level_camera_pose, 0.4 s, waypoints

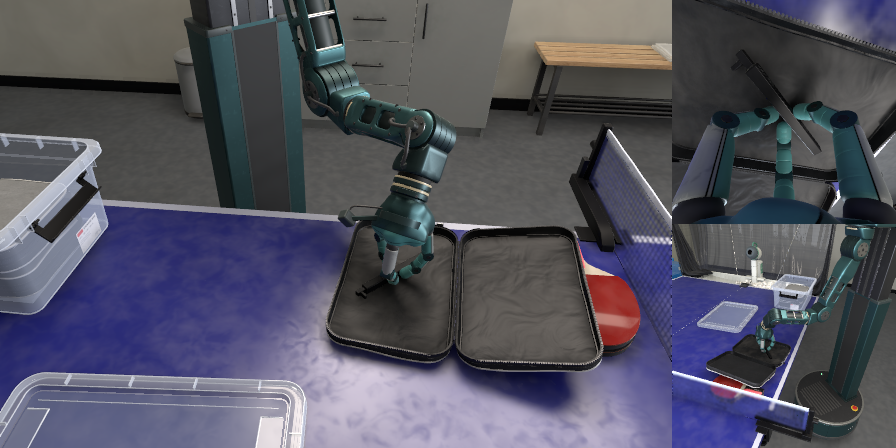R 108 581 586, 0 100 0, 48 0 88, 16, tips 0 -16 150, 19 11 152, -10 6 150. Camera 601, 0 63 78, 100 0 0
R527645397500600500548500588016t500500500i500500500m500500500

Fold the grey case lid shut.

R527645396500600500548500588043t500486503i506503501m484509503
